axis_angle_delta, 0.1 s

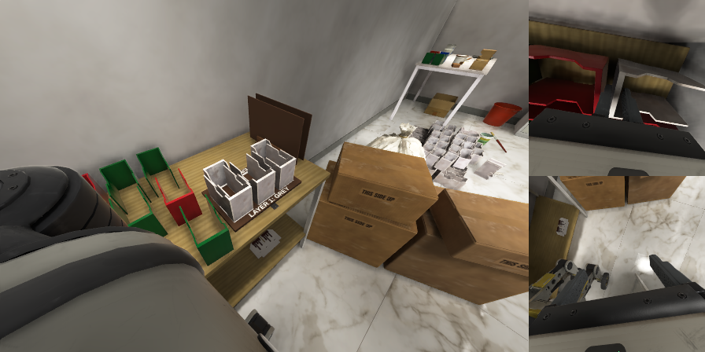R 267 -362 289, 37 14 -92, 36 -93 0, 110. L -209 713 103, 0 0 -100, 25 97 0, 19. Base. Head 38 43. Camera 105 51 522, 58 45 -68, 62 -79 0

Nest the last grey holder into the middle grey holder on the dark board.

right position: 0.0 0.0 0.0
left position: 0.1 0.0 -0.2; rotation: -0.47 0.57 0.67 0.6
base: 0.0 0.0 0.0
